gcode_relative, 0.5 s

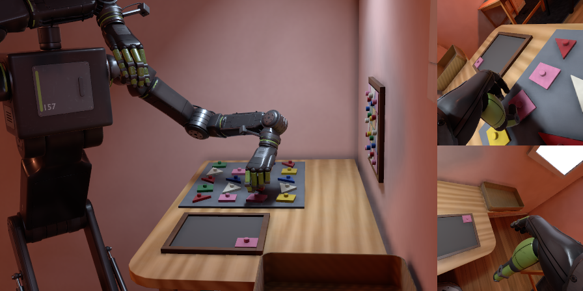R 419 76 1197, 0 0 -100, 100 0 0, 96, tips 15 -12 123, 21 106 124, 4 106 125, -13 107 122, -28 104 102. L 389 459 818, 0 -1 -100, -41 91 0, 14, tips 18 -26 106, 17 -68 108, 6 -44 74, -10 -40 66, -21 -39 60. Base. Camera 1556 -438 1311, -81 54 -23, 56 83 -6

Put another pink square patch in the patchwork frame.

T2 G91 G1 X-6.7 Y5.9 Z-5.6 A0.4 B-0.1 C-0.9 S14.6
